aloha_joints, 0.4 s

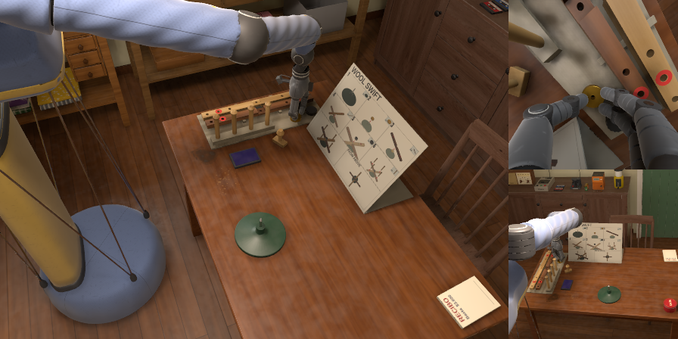R joints 71 9 -105 52 -64 -5 83, 892 -36 798, 1 0 -100, 62 78 0, 19, tips 0 -20 175, 15 21 177, -15 21 177. Torso joints 928. Base. Camera 338 -1143 1917, 21 61 -77, 95 -32 1
[1.243, 0.166, -1.828, 0.914, -1.124, -0.083, 1.447, 0.12, 0.000, -0.020, 0.175, 0.015, 0.021, 0.177, -0.015, 0.021, 0.177, 0.928, 0.000, 0.000, 0.000]

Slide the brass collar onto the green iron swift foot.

[1.279, 0.314, -1.806, 1.194, -1.090, -0.212, 1.549, 0.02, 0.000, -0.015, 0.173, 0.015, 0.015, 0.175, -0.015, 0.014, 0.175, 0.928, 0.000, 0.000, 0.000]
